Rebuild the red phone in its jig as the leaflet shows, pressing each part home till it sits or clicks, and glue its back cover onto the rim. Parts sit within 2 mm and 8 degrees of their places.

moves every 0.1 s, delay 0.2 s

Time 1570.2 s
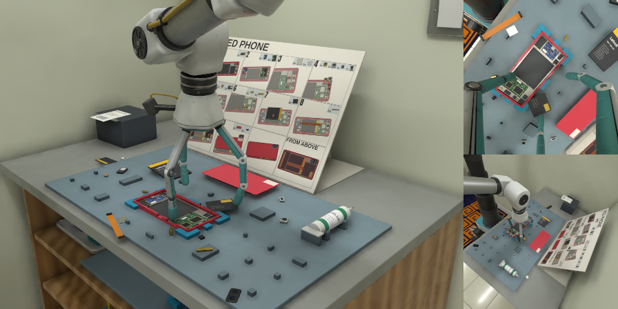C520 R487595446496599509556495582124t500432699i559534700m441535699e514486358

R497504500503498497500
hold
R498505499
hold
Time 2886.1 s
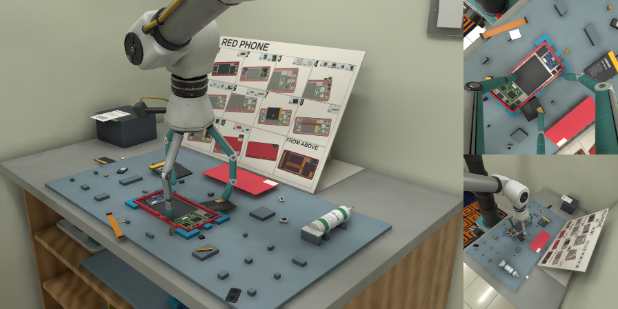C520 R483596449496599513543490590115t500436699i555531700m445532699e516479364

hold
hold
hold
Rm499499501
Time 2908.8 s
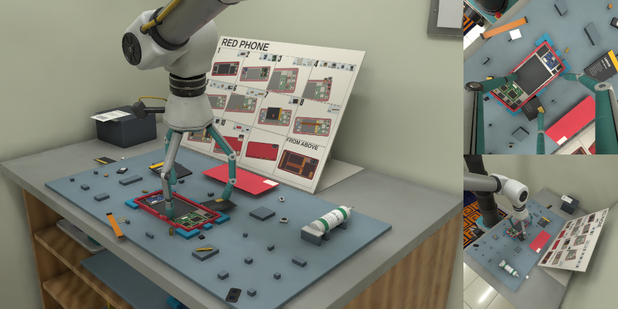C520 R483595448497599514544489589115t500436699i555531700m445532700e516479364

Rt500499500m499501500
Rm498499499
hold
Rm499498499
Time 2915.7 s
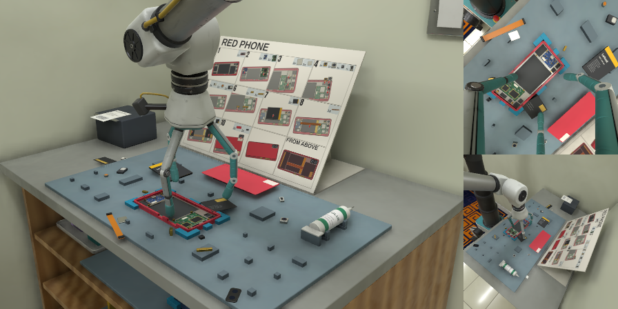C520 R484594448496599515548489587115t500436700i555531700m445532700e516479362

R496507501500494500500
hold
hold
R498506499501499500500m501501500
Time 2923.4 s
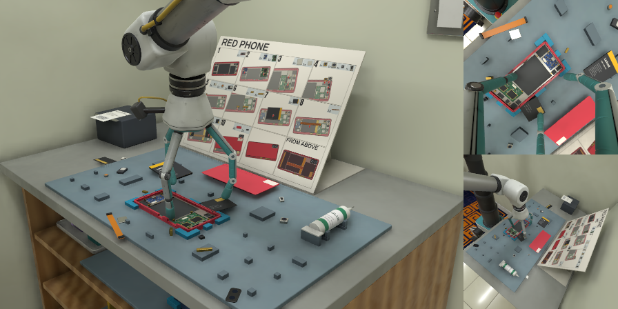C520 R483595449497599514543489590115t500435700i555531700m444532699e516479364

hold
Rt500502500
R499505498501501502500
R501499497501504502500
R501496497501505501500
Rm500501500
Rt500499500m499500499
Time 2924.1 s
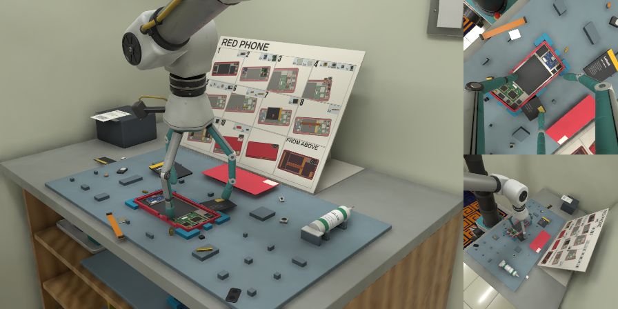C520 R484595448497599514545489588114t500437700i555531700m447533701e516479363

R498499499m498499499
hold
hold
R498505500m500499500
R498509500
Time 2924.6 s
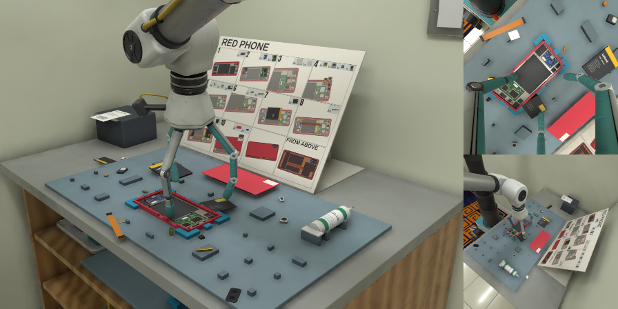C520 R484594448497599515547488587115t500436700i555531700m445533700e516479362

R497510500500497500500
R496508501500495500500
R496507501500495500500
hold
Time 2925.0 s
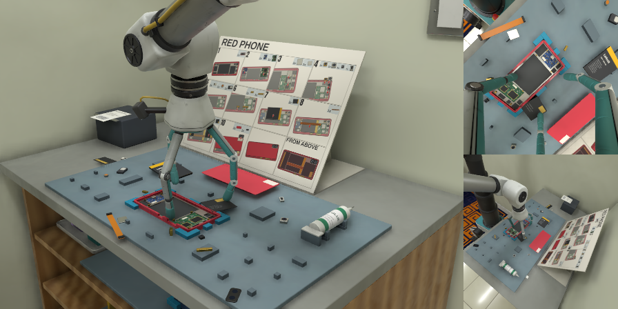C520 R484595448496599515546489588115t500436699i555531700m444532700e516480362

R498506499501498500500
Rm502501500
hold
hold
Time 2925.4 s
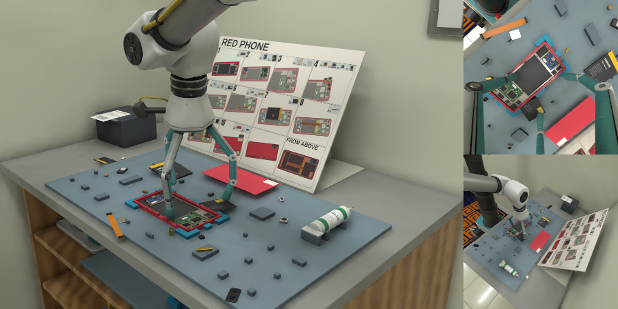C520 R483596449496599514543490590116t500436699i555531700m443531699e516479364

Rm503502500
Rm503502501
Rm504502501
hold
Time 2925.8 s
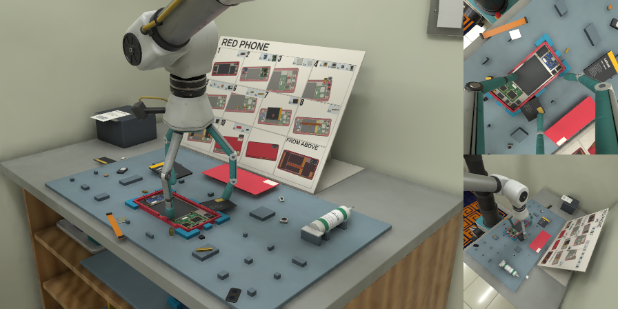C520 R483595449496599514543489590116t500436699i555531700m443531698e516479363

hold
Rm504502502
hold
Rm504503502
Rm505503502
Rt500501500
hold
R498507499
R499502498500502502500
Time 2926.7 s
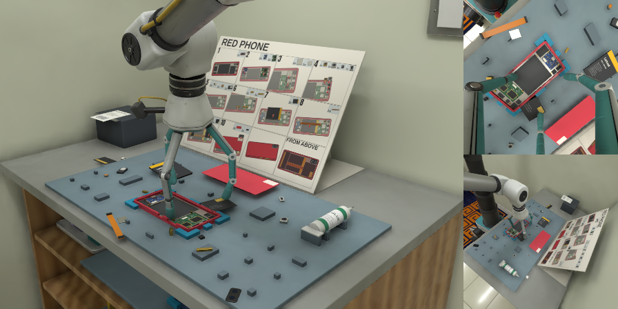C520 R483595449497599514543489590115t500436699i555531700m444532700e516479363

R501497498500505502500m505503501
R501496498t500500501
R499496498501503501500m501501500
Rm499499499
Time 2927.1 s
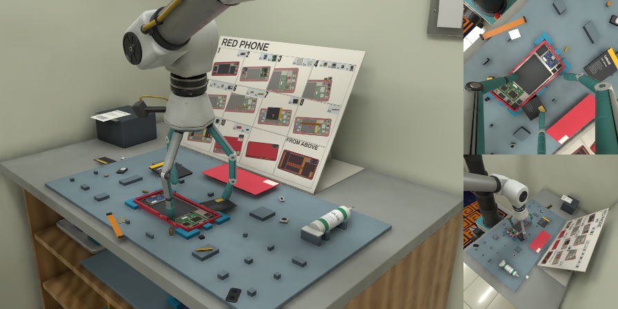C520 R484595448496599514546489588113t500437699i555531700m448534701e516479363

Rm497498499
Rt500500499m496498499
hold
R498503500
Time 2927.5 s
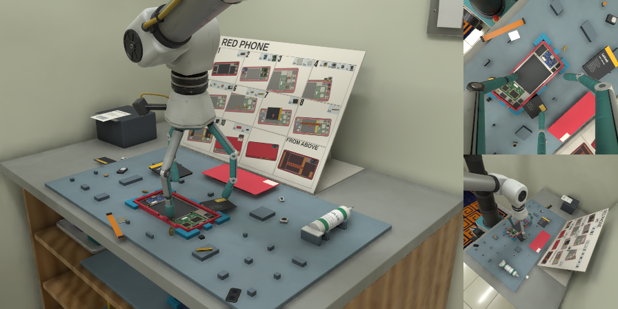C520 R484594448496599515548489587114t500436700i555531700m447533700e516479361

R498508500500500499500
R498510500500498499500e499502507
R497509501500495500500e499501509
R496507501500494500500e500498508
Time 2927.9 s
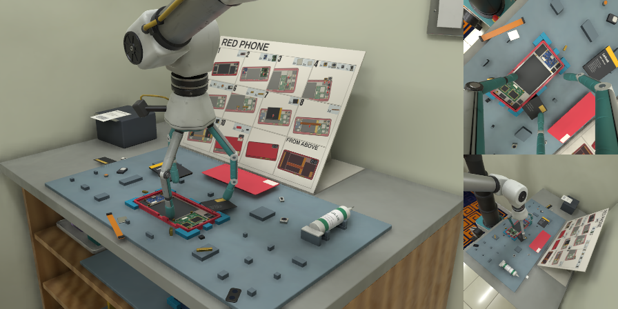C520 R484595448496599515548489587115t500436699i555531700m444532700e516480362

Rt500500501
R498506500m502500500
hold
R499506499501499500500m503500501
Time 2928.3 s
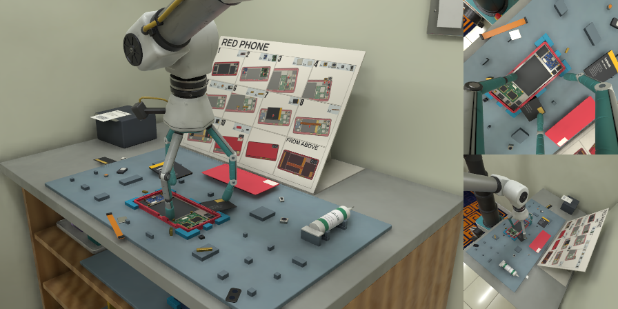C520 R483596449496599514543490590116t500436699i555531700m442532699e516479364

Rm504500501
hold
hold
hold
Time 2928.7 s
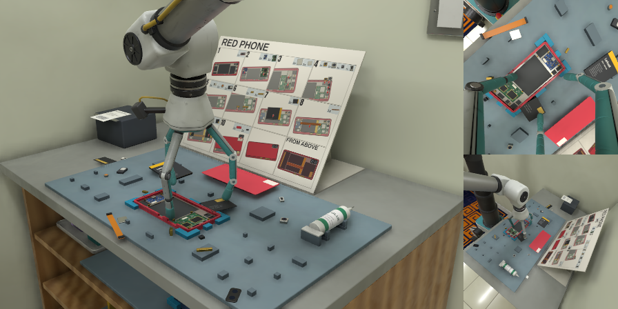C520 R483596449496599513543490590116t500436700i555531700m443532699e516479364

Rm504501502
hold
Rm505501502
hold
Rt500501500
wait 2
Rm505502501
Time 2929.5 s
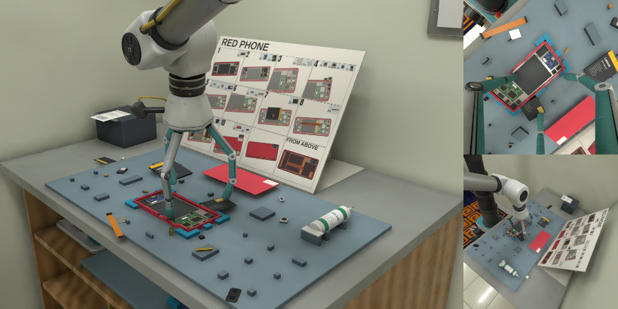C520 R483595449497599514543489590116t500435699i555531700m444532700e516479364

Rm506502501
R499504499501501502500t500502501
R500499498501504502500
R501496498501505502500
R500496498
Rt500499500m501499500
Rt500499499m497499499
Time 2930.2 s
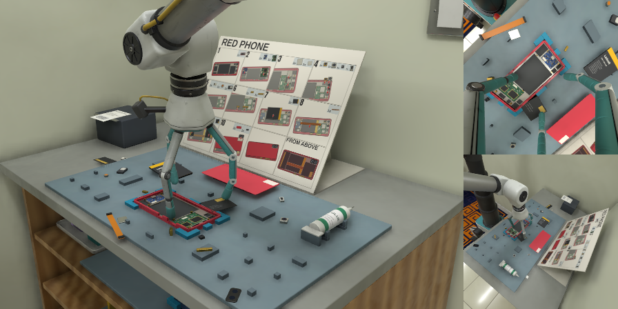C520 R484595448496599514546489588113t500437700i555531700m448534700e516479363

Rt500499499m496499499
hold
Rm498499500
R498505500500500499500
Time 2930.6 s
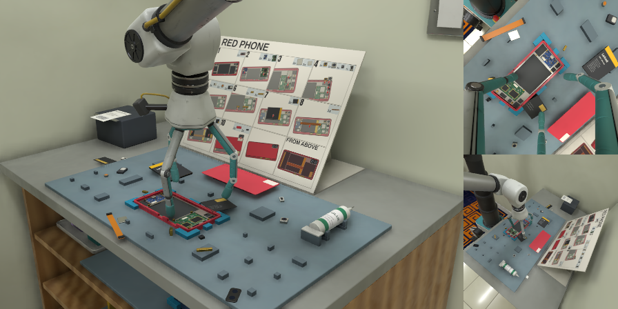C520 R484594448496599515548489587114t500436699i555531700m447533700e516478362

R498509500501499499500m499500500
R496510500500497499500
R496508501500494500500
hold
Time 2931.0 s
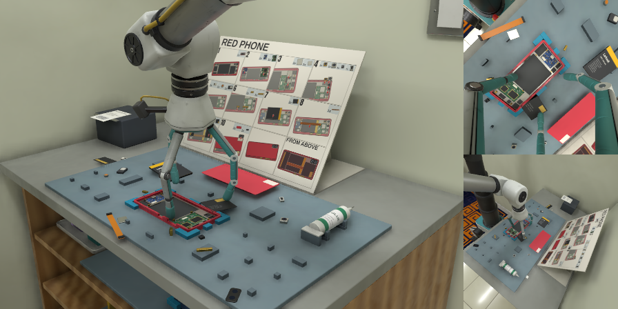C520 R484595448496599515547488587115t500436699i555531700m445532699e516479362

Rt500499501
Rm502500500
R498506499501499500500m503501501
hold
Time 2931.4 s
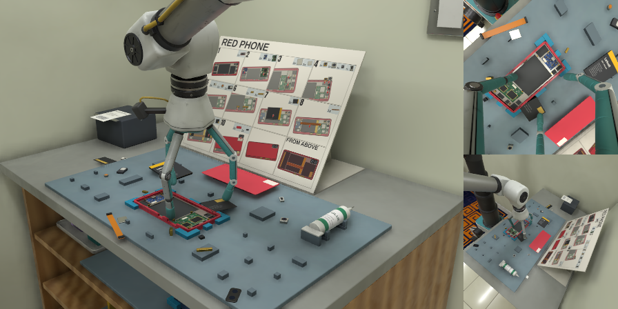C520 R483596449496599514543490590116t500436699i555531700m443532699e516479364

Rm503501501
Rm504501501
hold
hold
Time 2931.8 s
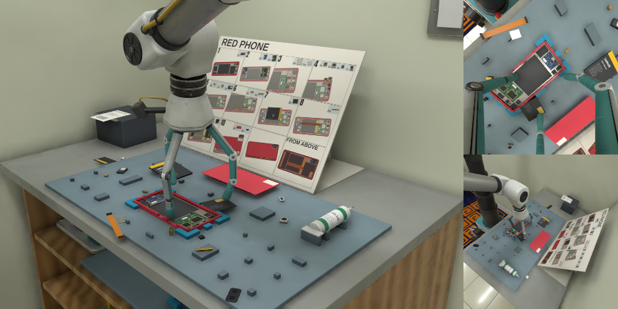C520 R483595449496599514543489590116t500436700i555531700m443532699e516479364

Rm505501501
hold
Rm505502501
hold
Rm505502502
hold
Rm506502502
hold
R498506499
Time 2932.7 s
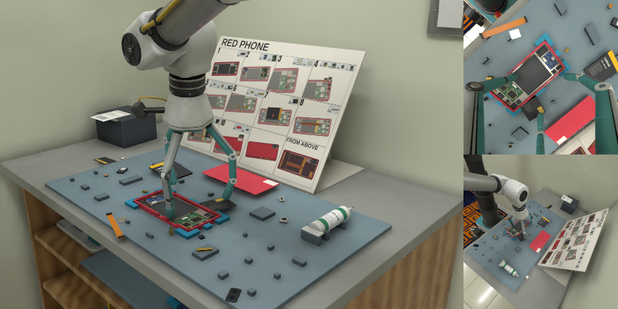C520 R483595449497599514543489590116t500436700i555531700m444532700e516479364

R499502498501502502500
R501497497501504502500
R500496498501504502500m506502501
R499496498
R498498499500501500500m498499499
Rm496498499
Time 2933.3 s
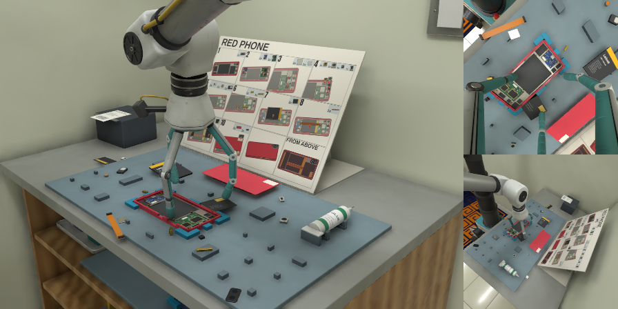C520 R484595448496599515546489588113t500436700i555531700m449534701e516479362

Rm495498499
hold
R498503499
R498507499501500499500
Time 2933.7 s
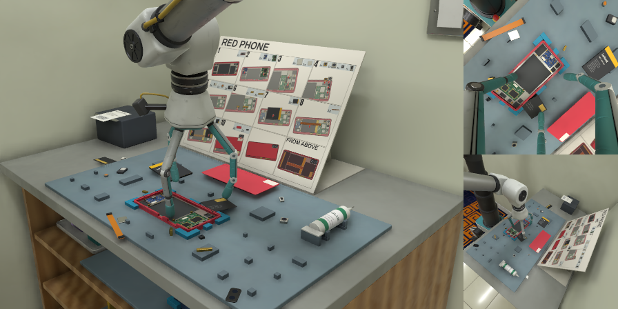C520 R484594448496599515547489587114t500436700i555531700m446532700e516479362

R497510500501498499500
R496509501500495500500
R496507501500494501500
hold
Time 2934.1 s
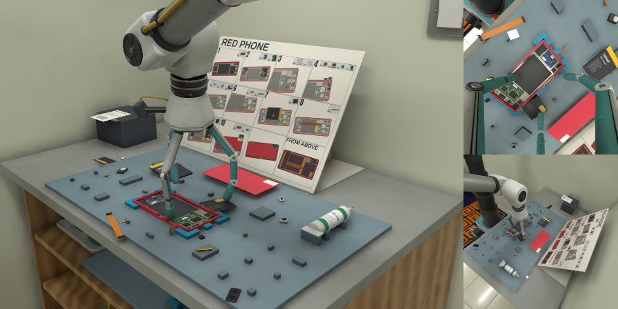C520 R484595448497599515547488588115t500435700i555531700m445532700e516480362

hold
Rt500501500
R498506499501500499500
hold
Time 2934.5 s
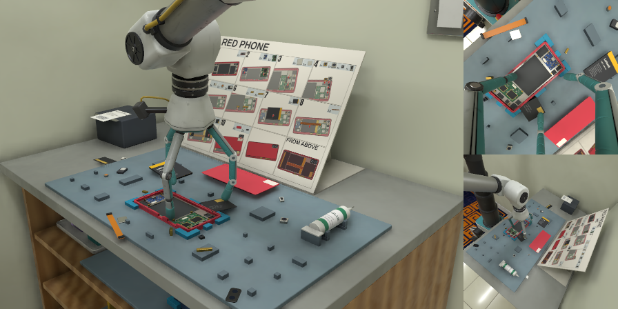C520 R483596449495599514542490590115t500435699i555531700m444532699e516479363

hold
hold
hold
hold
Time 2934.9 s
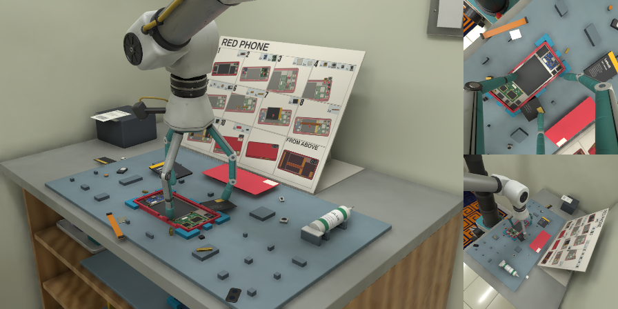C520 R483596449496599514542489590116t500435699i555531700m444532699e516479364

Rt500502501
hold
R499507498t500503501
Rm500501501
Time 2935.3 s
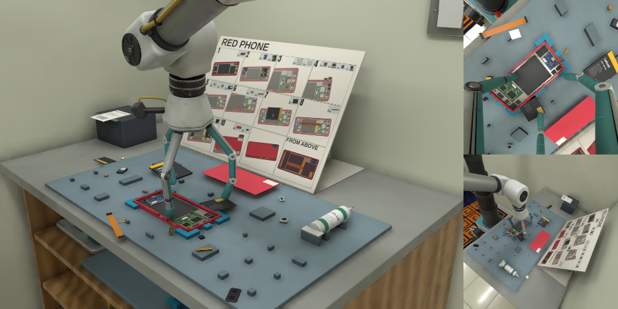C520 R483595449497599514542489590116t500435699i555531700m444532699e516479364

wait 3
Rm500500502
R500504498501501501500
R501499497501504501500t500503501
R501496497501505501500t500503500
Rm498499500
R499497498500502501500t500499500
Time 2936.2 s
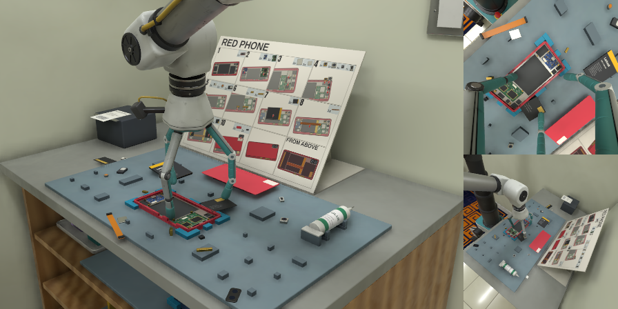C520 R483595448497599514544489589114t500436700i555531700m446533700e516479363

Rt500498500
Rm500500499
hold
R498501500
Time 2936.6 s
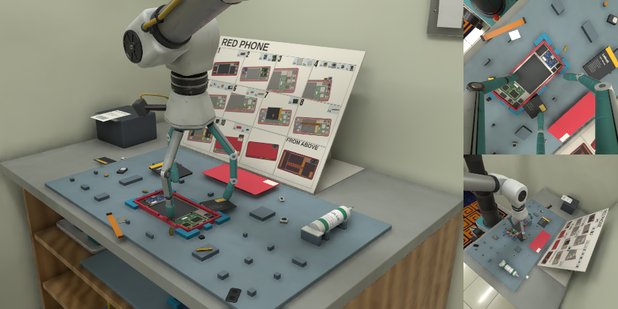C520 R484594448496599515547489588114t500437700i555531700m444532700e516479362

R498505500501500499500t500499500e500500504
R497509500
R497510500501497500500
R496507501500495500500
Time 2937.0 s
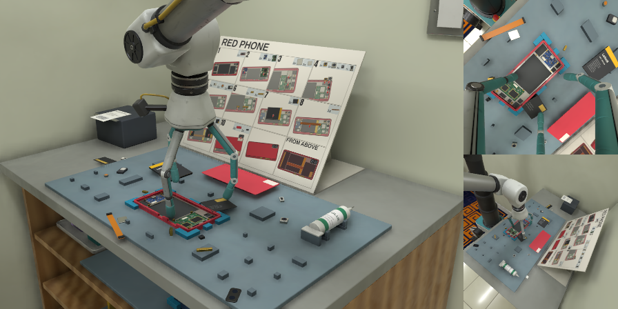C520 R484595448496599515547489587115t500436700i555531700m445532700e516479362

R496507501500495500500
hold
R498506500
hold
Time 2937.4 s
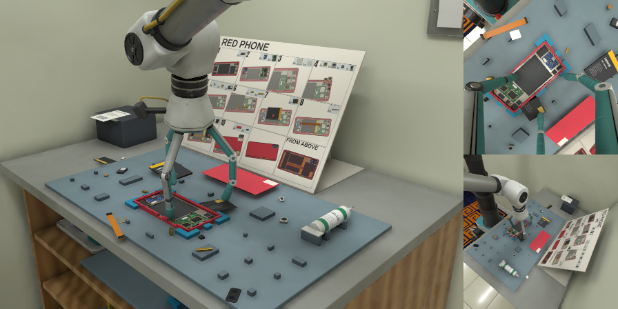C520 R483596448495599514543490590115t500436699i555531700m445532700e516479364

hold
hold
hold
Rt500501500
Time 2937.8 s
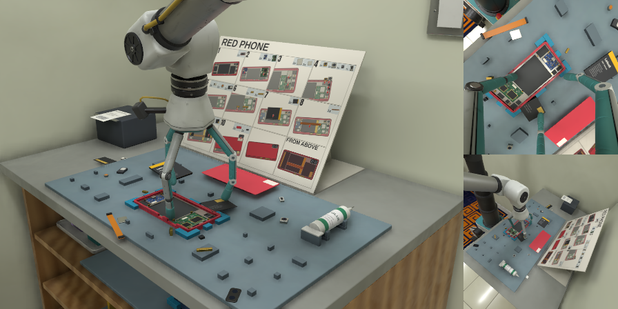C520 R483596449495599513543490590115t500436699i555531700m445532699e516479364

hold
hold
hold
hold
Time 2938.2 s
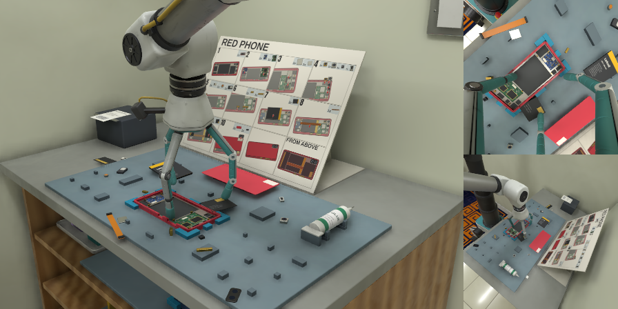C520 R483595449497599514543489590115t500435699i555531700m445532699e516479364

hold
Rt500502501m499500502
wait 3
R499506499t500503501
R500502498501503502500
R501497497501505502500t500503500
R501496497501505502500
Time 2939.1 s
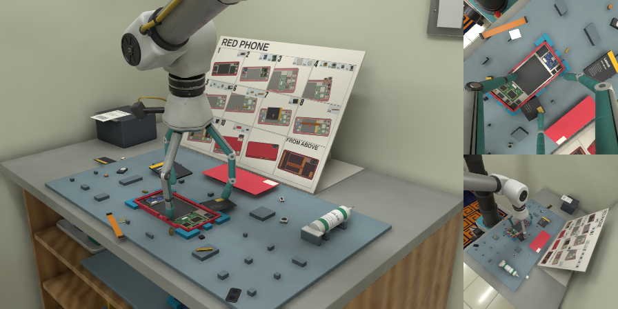C520 R483595449497599514543488590115t500435700i555531700m445532700e516479364

Rm498500500
Rt500498500m499500499
Rm500500499
hold
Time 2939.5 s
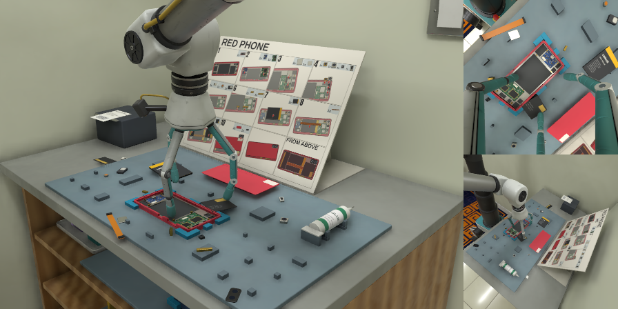C520 R484594448496599515547489588114t500438700i555531700m444532701e516479362

hold
R498505500500500499500
R498509500
R497510501500497499500
R496508501500495500500
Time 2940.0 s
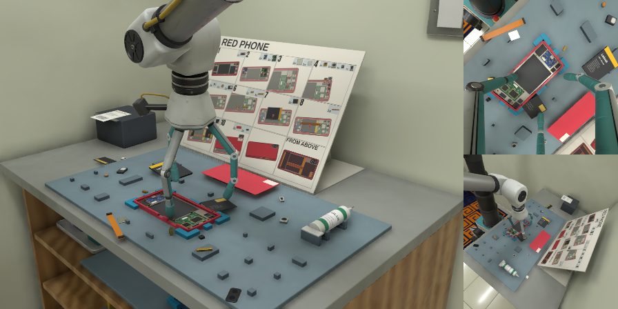C520 R484594448496599515547489587115t500436700i555531700m444532700e516479362

R496507501500495500500
Rm501500500
hold
hold
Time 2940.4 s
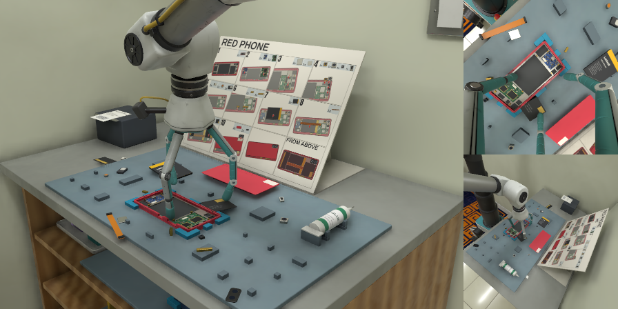C520 R483596449495599514544489589116t500436699i555531700m443532699e516479363

Rm503501500
hold
Rm504501501
hold
